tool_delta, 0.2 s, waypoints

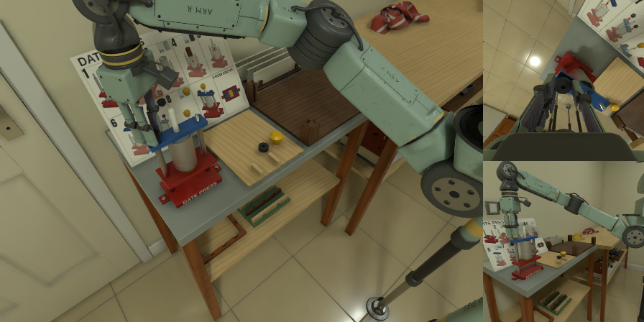R -193 360 415, -1 100 0, 32 0 95, 28. Base. Camera 575, -3 74 67, 100 4 0

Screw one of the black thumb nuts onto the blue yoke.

R500501502500500557472 B500500500
